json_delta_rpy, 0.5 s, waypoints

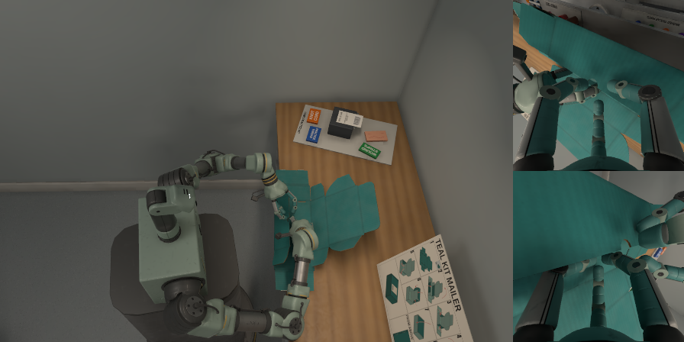R 482 150 871, 12 64 -76, 46 64 62, 11, tips 0 -12 145, 12 7 147, -12 7 147. L 437 191 913, 33 -56 -76, -39 65 -65, 34, tips 0 23 145, 22 -13 147, -22 -13 147. Base. Camera 180 -570 2356, 10 56 -82, 98 -17 0

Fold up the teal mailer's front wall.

{"right": {"position": {"x": -1.3, "y": -1.3, "z": -10.9}, "rotation": {"roll": -0.6, "pitch": 0.7, "yaw": 0.0}, "grip": 0.19, "thumb": {"thumb_x": 0.0, "thumb_y": -24.8, "thumb_z": 7.3}, "index": {"index_x": -0.1, "index_y": 0.4, "index_z": -0.7}, "middle": {"middle_x": -0.1, "middle_y": 0.2, "middle_z": 0.0}}, "left": {"position": {"x": -12.7, "y": 4.9, "z": 16.1}, "rotation": {"roll": -4.6, "pitch": -3.0, "yaw": 0.3}, "grip": 0.35, "thumb": {"thumb_x": 0.0, "thumb_y": 22.2, "thumb_z": 5.9}, "index": {"index_x": 0.3, "index_y": -0.2, "index_z": 0.3}, "middle": {"middle_x": 0.0, "middle_y": 0.3, "middle_z": 0.2}}, "base": {"forward": 0.0, "left": -0.2, "turn_left": 0.0}}
